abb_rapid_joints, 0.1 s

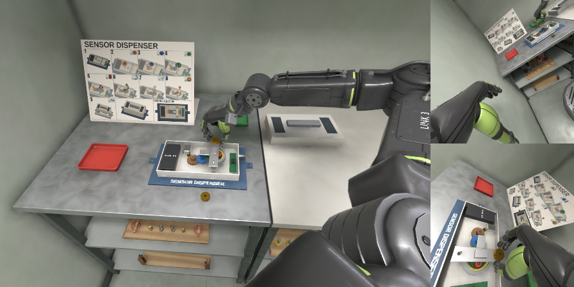R joints 106 76 -119 108 83 -39 11, 476 -332 879, 1 0 -100, 91 41 1, 29, tips 15 25 124, 24 69 125, 7 69 125, -10 41 66, -21 39 59. L joints -19 69 71 122 107 -106 -7, 267 414 1075, 0 0 -100, -85 53 0, 96, tips 15 12 123, 21 -106 124, 4 -106 125, -13 -107 122, -28 -104 102. Torso joints 369. Base. Head -36 45. Camera 86 -47 1340, 57 -41 -71, -59 -81 0
T_ROB_R: MoveAbsJ [106.2,75.8,-119.2,108.4,82.8,-38.9,11.0], vmax, fine, tool0;
T_ROB_R: g_MoveTo 29.0;
T_ROB_R: Set_thumb [15.0,25.1,124.1];
T_ROB_R: Set_index [23.9,69.0,125.2];
T_ROB_R: Set_middle [6.6,69.4,124.9];
T_ROB_R: Set_ring [-9.5,40.5,66.0];
T_ROB_R: Set_little [-21.5,39.1,59.2];
T_ROB_L: MoveAbsJ [-18.7,69.3,70.7,121.6,106.7,-106.4,-7.3], vmax, fine, tool0;
T_ROB_L: g_MoveTo 96.0;
T_ROB_L: Set_thumb [15.0,12.0,123.1];
T_ROB_L: Set_index [21.1,-105.7,124.2];
T_ROB_L: Set_middle [4.0,-106.2,125.3];
T_ROB_L: Set_ring [-12.5,-106.9,121.5];
T_ROB_L: Set_little [-28.1,-104.4,102.2];
Set_torso [369.2];
Set_base [0.0,0.0,0.0];
Set_head [-36.0,45.1];

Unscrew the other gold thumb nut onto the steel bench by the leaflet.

T_ROB_R: MoveAbsJ [103.3,75.5,-116.1,114.0,62.4,-46.1,43.3], vmax, fine, tool0;
T_ROB_R: g_MoveTo 29.2;
T_ROB_R: Set_thumb [15.2,25.6,124.1];
T_ROB_R: Set_middle [6.6,69.4,124.8];
T_ROB_R: Set_ring [-9.6,40.6,66.2];
T_ROB_R: Set_little [-21.2,39.4,58.6];
T_ROB_L: MoveAbsJ [-18.8,69.2,70.7,121.6,106.6,-106.4,-7.4], vmax, fine, tool0;
Set_base [0.1,0.1,0.0];
Set_head [-35.8,45.1];
